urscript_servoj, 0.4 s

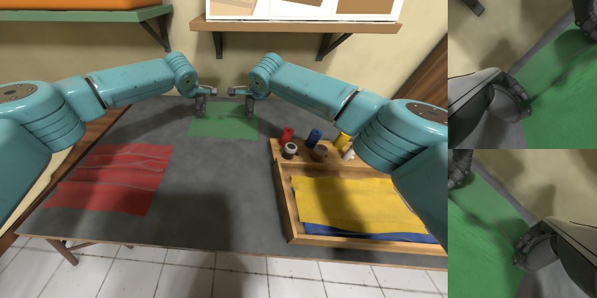R joints 110 8 -85 55 58 -68 52, 769 -55 14, 0 0 -100, 100 0 0, 16, tips 15 32 123, 21 62 124, 4 64 124. L joints 114 20 -93 64 65 -63 51, 770 131 13, 1 0 -100, -100 0 -1, 14, tips 15 -34 122, 21 -61 123, 4 -66 124. Torso joints 85. Base. Head 4 46. Camera 259 6 352, 69 5 -72, 7 -100 0
servoj([1.9270, 0.1350, -1.4899, 0.9516, 1.0179, -1.1920, 0.8993]) # right
rq_move(212) # right
set_thumb([0.015, 0.032, 0.123]) # right
set_index([0.021, 0.062, 0.124]) # right
set_middle([0.004, 0.064, 0.124]) # right
servoj([1.9878, 0.3510, -1.6195, 1.1133, 1.1331, -1.1066, 0.8856]) # left
rq_move(218) # left
set_thumb([0.015, -0.034, 0.122]) # left
set_index([0.021, -0.061, 0.123]) # left
set_middle([0.004, -0.066, 0.124]) # left
set_torso([0.085])
set_base([0.000, 0.000, 0.0000])
set_head([0.0714, 0.8044])

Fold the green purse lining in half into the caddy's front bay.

servoj([1.9240, 0.1339, -1.4913, 0.9487, 1.0175, -1.1909, 0.8986]) # right
rq_move(250) # right
set_thumb([0.016, 0.040, 0.121]) # right
set_index([0.021, 0.057, 0.123]) # right
set_middle([0.004, 0.060, 0.123]) # right
servoj([1.9865, 0.3521, -1.6209, 1.1164, 1.1297, -1.1043, 0.8895]) # left
rq_move(255) # left
set_thumb([0.016, -0.044, 0.121]) # left
set_index([0.021, -0.056, 0.123]) # left
set_middle([0.004, -0.060, 0.124]) # left
set_head([0.0704, 0.8044])
